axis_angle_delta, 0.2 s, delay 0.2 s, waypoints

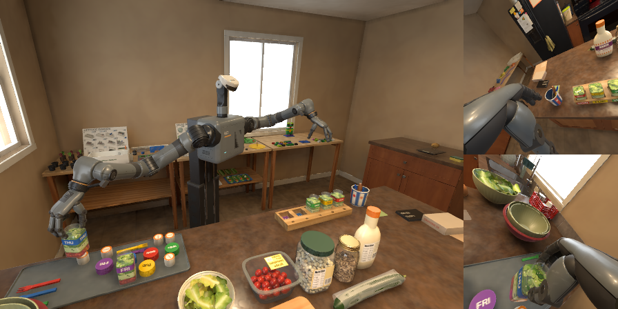R 30 -826 200, 1 0 -100, 12 -99 0, 41, tips 17 14 124, 26 72 125, 6 72 124, -13 41 58. L 513 381 359, 1 -1 -100, -100 0 -1, 96, tips 17 13 122, 29 -106 123, 6 -107 125, -18 -107 121. Base. Camera 856 -1038 701, -55 77 -32, 81 58 1

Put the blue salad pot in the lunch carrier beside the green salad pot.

right position: 10.1 7.5 3.6; rotation: 0.03 -0.02 1.00 12.2; gripper: 2.7; thumb: 0.1 1.7 -0.3; index: -0.1 -1.0 -0.2; middle: 0.0 -0.7 -0.2; ring: 0.0 0.0 0.0
left position: 0.1 0.0 0.0; rotation: 0.71 0.63 0.30 0.5
base: 0.0 0.0 0.0
